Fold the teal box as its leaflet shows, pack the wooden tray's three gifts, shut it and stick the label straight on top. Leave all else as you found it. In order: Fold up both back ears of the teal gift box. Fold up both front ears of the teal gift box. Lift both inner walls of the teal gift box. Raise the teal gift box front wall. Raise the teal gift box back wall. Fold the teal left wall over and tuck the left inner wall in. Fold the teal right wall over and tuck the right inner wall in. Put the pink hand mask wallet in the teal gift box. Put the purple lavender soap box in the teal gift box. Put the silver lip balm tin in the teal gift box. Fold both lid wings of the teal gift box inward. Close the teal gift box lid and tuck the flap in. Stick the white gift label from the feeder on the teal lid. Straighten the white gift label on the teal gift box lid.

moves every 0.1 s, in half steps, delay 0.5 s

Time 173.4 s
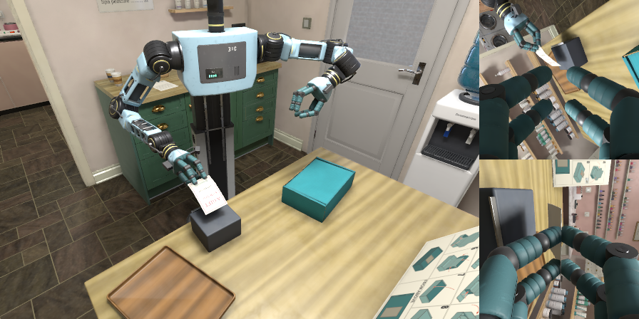C533 R469621409567524430514403480000t518497630i519507630m481507631r481496631e381603504 L551585453427559465564576496012t518514631i519486631m481486631r481514631e605559547

hold
Re487486486
Re475474472
R498500501e466464464
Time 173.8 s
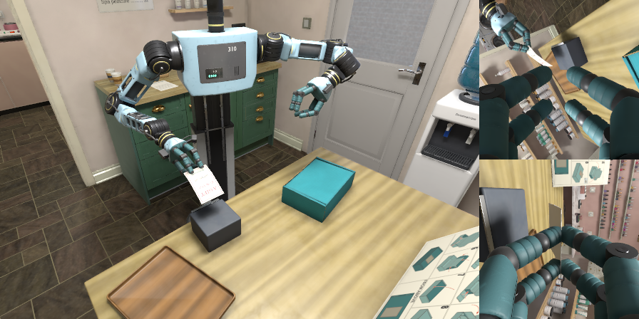C533 R467615411566527430516404478000t518497630i519507630m481507631r481496631e378600505 L551585453427559465564576496012t518514631i519486631m481486631r481514631e605559547

Re469462462
R507500504e479468463 L500500500502496501500
R544502514502496501500 L510508493512478501500
R584506525502494501500 L519516484521460500500
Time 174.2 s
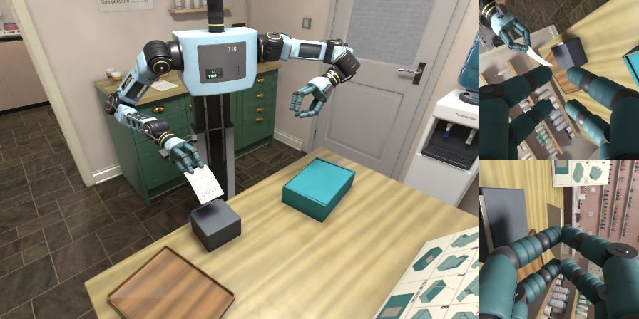C533 R467615411566527430516404478000t518497630i519507630m481507631r481496631e377600505 L551585453427559465564576496012t519514631i519486631m481486631r481514631e605559547

R611508533502492501500 L527522478529448500500
R622510538501492502500 L530524475531444500500
R624510539501490502500 L528526475531442500500
R624510539501490502500 L526524474531442500500
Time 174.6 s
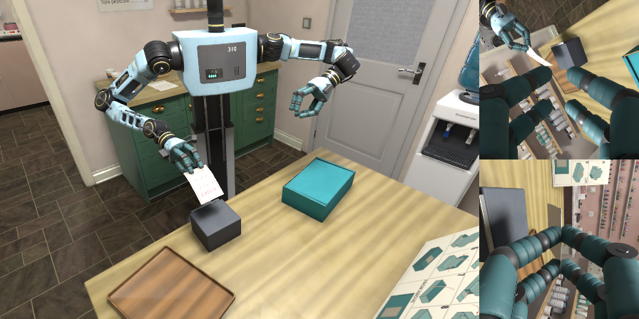C533 R467615411566527430516404478000t518497630i519507630m481507631r481496631e372594499 L551585453428559465564576496012t519514631i519486631m481486631r481514631e605559547

R624508539502488501500 L526524474531442500500
R624508539504490501500 L526524474531442500500
R624510539504490501500 L528524473531442500500
R624510539503490503500 L528524473531440500500
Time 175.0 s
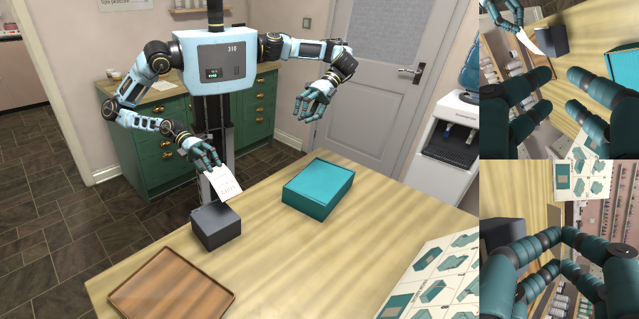C533 R484616416568528433517404477000t518497630i519507630m481507631r481496631e381603494 L555589449438565456561575525012t518514631i519486631m481486631r481514631e605558548

R624510539501488502500e604526485 L526522472531440500500
R624508539502488501500e604518485 L526522472533440501500e494492448
R624510539502490501500e605512490 L525524472533442501500
R622510538504490501500 L526524472532442498500
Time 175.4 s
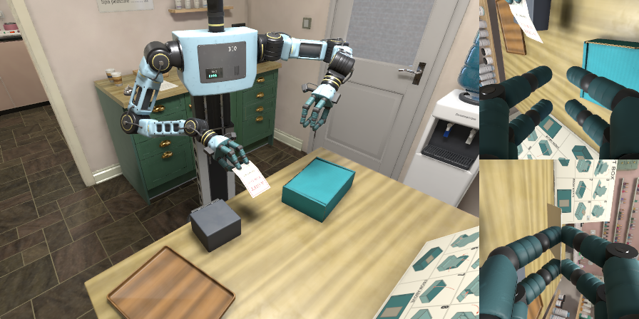C533 R505618422571530436519405477000t518497630i519507630m481507631r481496631e398614491 L560594444454574451547567557012t518514631i519486631m481486631r481514631e605557545

R622510538503490503500 L526524472532442498500
R622508538501490502500 L526522472532442498500
R624508541501490502500 L525524472531442500500
R614508538502490501500e591476480 L525524472531442500500
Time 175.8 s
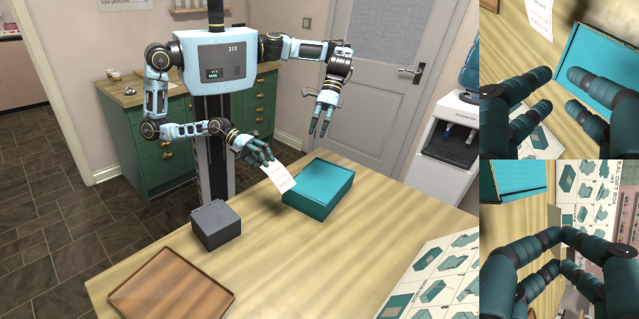C533 R527620428574531441522405477000t518497630i519507630m481507631r481496631e417619490 L566598439470583453521554581012t518514631i519486631m481486631r481514631e604557538

R575504527e559480475 L525524470532442498500
R536502514 L525524470532442498500
L525524470532442498500
L525522470532442498500
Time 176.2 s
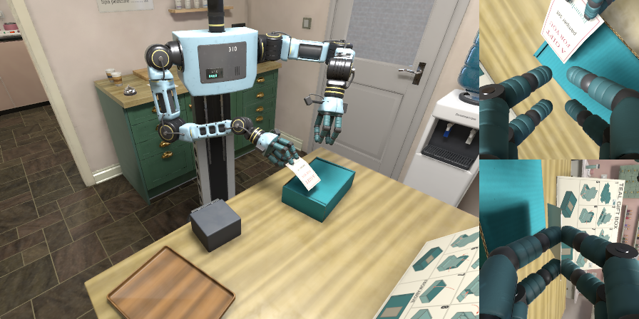C533 R549623434577533445524406477000t518497630i519507630m481507631r481496631e435619489 L571603434485591462491537593012t518514631i519486631m481486631r481514631e602556527

L527524470531442500500
L525522472529446500500
L517516482519464499500
Rt500518489i500470479m500468476 L506506493509482498500
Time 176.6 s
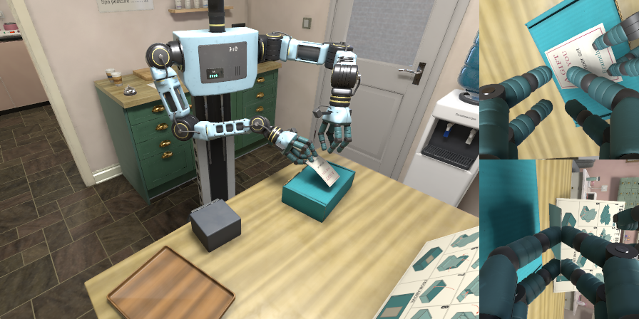C533 R564624439578534448525406477000t518497630i519507630m481507631r481496631e447616487 L577608429495597478459518589012t519514631i519486631m481486631r481514631e597556515

hold
hold
hold
hold
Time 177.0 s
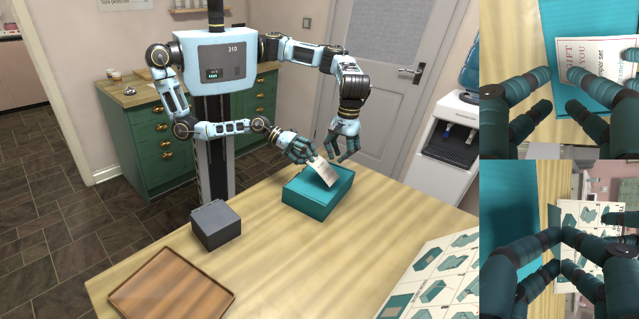C533 R564624439579534448525406477000t518497630i519507630m481507631r481496631e447616487 L582612423499600496430502572012t518514631i519486631m481486631r481514631e588556502

hold
R497498497 L496500499
L494498498
R496498499
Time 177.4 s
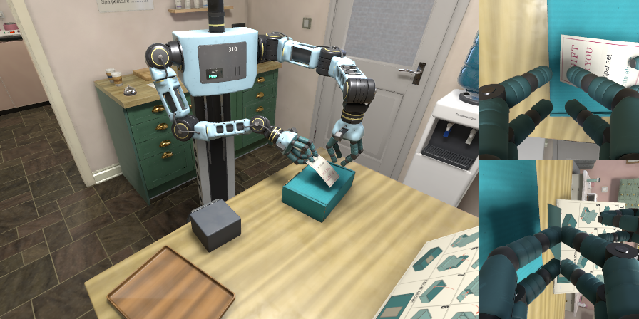C533 R564624439579534448525406477000t518497630i519507630m481506630r481496631e447616487 L583613423500600500425500566012t519514631i519486631m481486631r481514631e585557499

hold
L498498501
hold
hold
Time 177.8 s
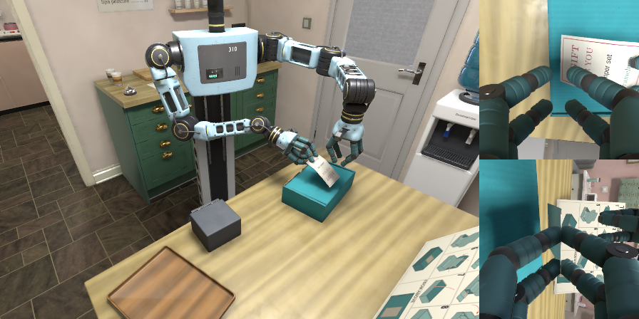C533 R564624439579534449525406477000t518497630i519507630m481506630r481496631e447616487 L583613422500600500425500566012t518514631i519486631m481486631r481514631e585557499

R496516501501500502500t500516491i500473482m500471480r500529480 L492524506e499506498
R496544501503498503500t500514492i500475484m500473482r500527482 L484566512e501524504
R496562501503498503500t500513493i500476485m500474483r500526483 L476600520e502538507
R496558501503498503500i500477486m500475484r500524484 L470616525500498500500
R496540501t500512494i500478487m500476485r500524485 L473606524
R498520499501500502500r500523485 L480586519
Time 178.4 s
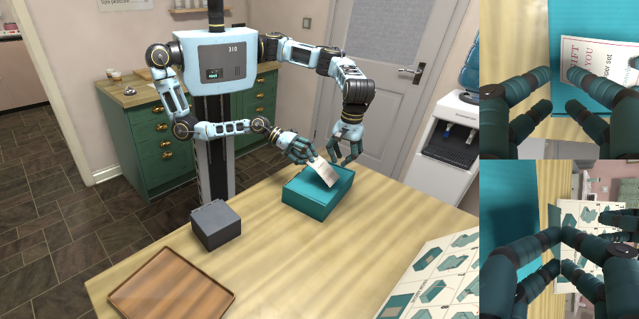C533 R564624438579534449525406477000t518497630i519507630m481506630r481496631e447616486 L583613422500600500425500566012t519514631i519486631m481486631r481514631e585557499

Ri500479488m500477486r500523486 L489562511
Rt500511494 L492544506
R498498499 L495528503
hold
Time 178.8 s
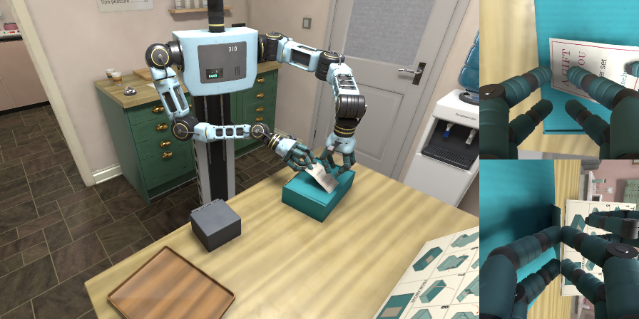C533 R564632438579536450527407476000t518496630i519507630m481506630r481496631e447616487 L580627424500600500425500566012t519514631i519486631m481486631r481514631e585562500

R501498498 Lt500504502r500505502
Lt500505502r500506502
Lt500506503r500507503
Rt500510495i500481489m500479487r500521487 Lt500507503m500500501
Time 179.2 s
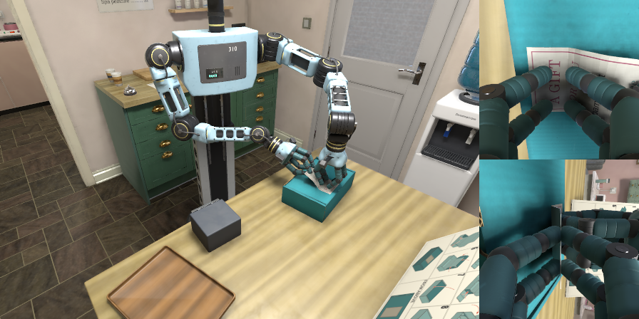C533 R564635438578537450528407475000t518496630i519507630m481507631r481496631e447616487 L578640426500600500424500565010t518512630i519486631m481486631r481512630e585567501

R501498498t500505498i500491496m500489495r500511495 Lr500508503
R501496498t500499500i500501500m500501500r500499500 Lt500508504r500509504
R501494498t500498500i500502500m500502500r500498500 Lt500509504i500499501m500499501r500510504
Rt500495500i500504500m500504500r500496500
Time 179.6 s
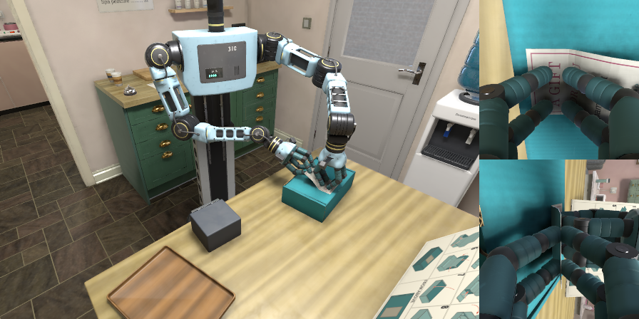C533 R564635438578537450528407475000t518496630i519507630m481507631r481496631e447616487 L578640426500600499424500565008t518510629i519486631m481486631r481510629e584568501

R500494500t500487500i500511500m500511500r500487499 Lt500510503r500511503
R498492501t500483500i500514500m500514500r500483499 L495516505
R498492501t500484500i500508500m500509500r500485498 Lt500510503i500498501r500511503
R498492501t500489500m500506500r500490498 Li500497501m500497501
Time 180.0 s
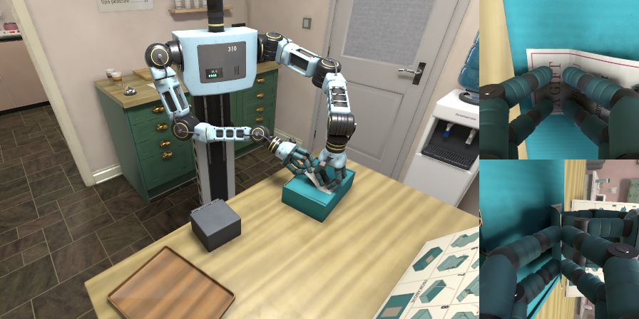C533 R564635438578537450528407475000t518496630i519508630m481508631r481495631e447616487 L578640426500600500424500565008t518511630i519486631m481487631r481510630e584568501

Lt500510502
Rt500502499i500497499m500497499r500507498 Li500496501m500496501
Rt500507499i500494498m500494498r500513498 Lr500510502
Rt500508499m500494499 Lm500496502r500511503
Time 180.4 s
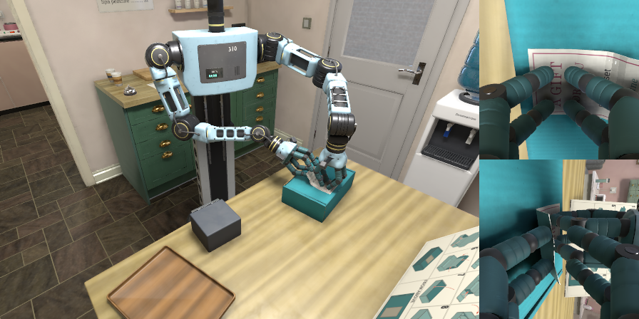C533 R564634438578537450528407475018t518483631i519517631m481516631r481482632e447616487 L578640426500600499424500565009t518512631i519488631m481488631r481512631e585568501

Rr500510499 Lm500495502
R498496501r500507499 Li500495502
R493496504t500503500r500506499 Lm500494502
R485494510t500503500i500499501r500506499 Li500495502
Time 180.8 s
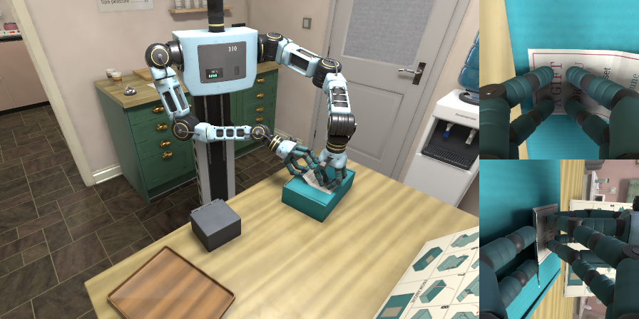C533 R564633438578537450528407476031t518473631i519520630m481520630r481471630e447616487 L578640426500600499424500565010t518514631i519488631m481488631r481513631e585568501

R479494515m500498500 Lt501508503i500495502m500494502
R477492516m500499500r500506498 Li500494502
R474490518i500501500r500506498
R474492518t500501500i500501501m500501501r500508498 Lt500506502m500494502
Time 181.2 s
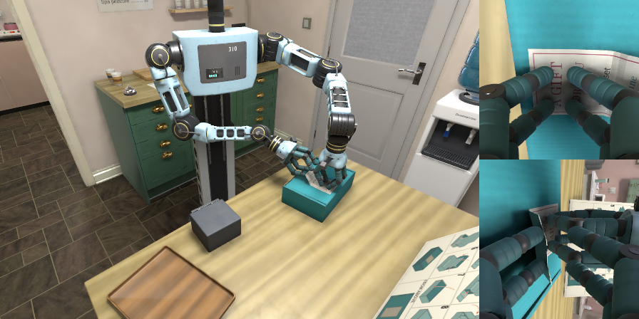C533 R564634438578537450528407476020t518479630i519515629m481514629r481479631e447616487 L578640426500600500424500565011t518514631i519487630m481488630r481514631e585568501

R467494522r500508498 Lt500503502r500506502
R458492530t500498501i500506502m500508502r500507498 Lt500501501r500505501
R458494530i500506501m500507501r500508497 Lt500500501i500497501m500496502r500503501
R477498516r500501499 Lt500499500m500497501r500502501
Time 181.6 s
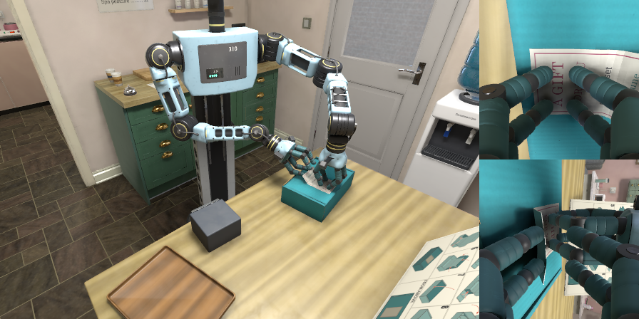C533 R562633439578537450528407475018t518480631i519514630m481513629r481475633e445617488 L578640426500600500424500565014t519516632i519486631m481486631r481516631e585568501

Li500499500r500501501
Rr500499500 Lt500499500i500501500m500499501
Lr500499500
L501502498500500500500t500498499m500500501
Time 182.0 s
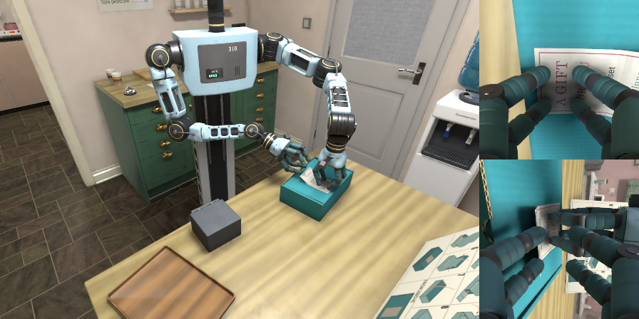C533 R557632443579537450528407476019t518481631i519516631m481515630r481478632e440619490 L577640426499600500424499565019t519519633i519484632m481484632r481519632e584568501

Lt500497499i500502500m500501500r500498500
Lt500497499i500502500r500497500
Li500501500r500497499
L497500503r500497499
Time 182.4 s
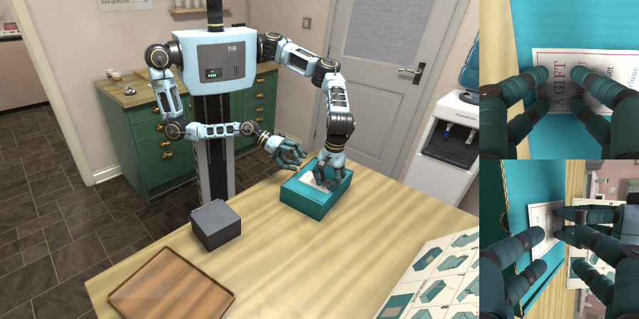C533 R554632445578537450528407475025t518480631i519521631m481521631r481480631e438619491 L577640427500600500424500565019t519518632i519483632m481483632r481518632e584568500

L497504503r500497499
L497510503
L499516504
hold
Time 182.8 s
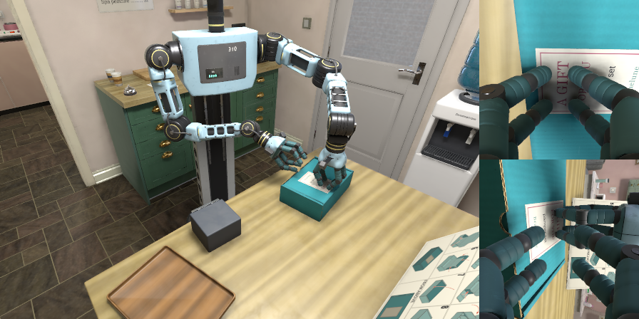C533 R555632444578537450528407475025t518480631i519521631m481521631r481479631e438619491 L577640426500600500424500565013t519515632i519486631m481486631r481517632e584568501

hold
Lm500499501
hold
R501500498
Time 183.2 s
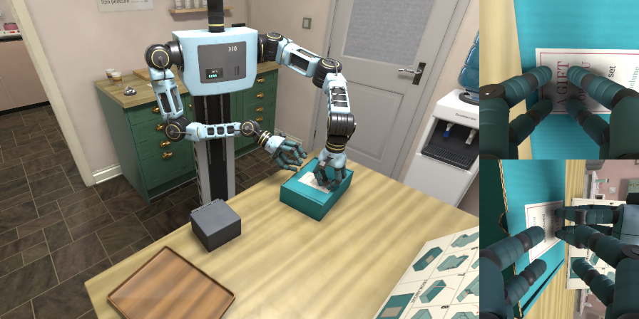C533 R555632445578537450528407475025t518480631i519521631m481521631r481479631e438619492 L577640426500600499424501565012t519514631i519486631m481486631r481514631e585568501

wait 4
R502502501 Lt500499499r500500499
hold
hold
hold
R476482504 L494512507t500503501i500497501m500495502r500503501
R455464506 L491510510t500506501i500493501m500491502r500506501
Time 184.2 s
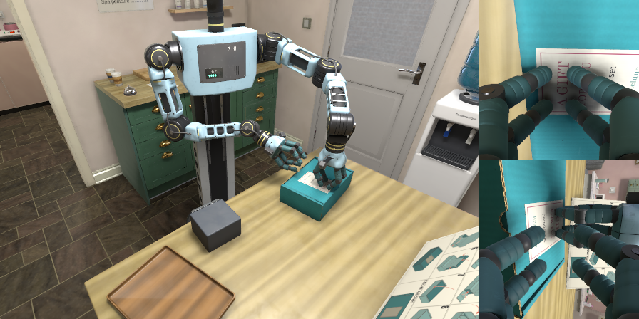C533 R554632445578537450528407475025t518480631i519521631m481521631r481479631e438619491 L577640426501600499424501565012t519514631i519486631m481486631r481514631e584568501

R438452508 L491508510i500492501m500490502
R434448507 L491508510t500505500i500491501m500489501r500505500
R434448507 L493510509t500504500i500491501m500489501r500504500
R438452506t500494500i500505500m500506500r500494500 L493510509t500505500i500490500m500488501r500505500
R455466504t500482500i500517500m500517500r500482500 L494508507t500504500i500491500m500489501
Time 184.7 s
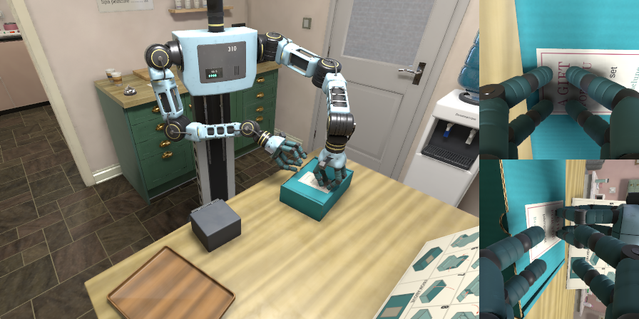C533 R554632445578537450528407475025t518480631i519521631m481521631r481479631e437619491 L577640426501600499424501565011t519514631i519486631m481486631r481514631e585568501

Rt500472500i500528500m500528500r500472500 L494508507t500505500i500489500m500487501r500506500
R494494500 L496508505t500504500i500490501m500488501
L496508505t500505500i500489501m500486501r500506500
L496508505t500504500m500486501
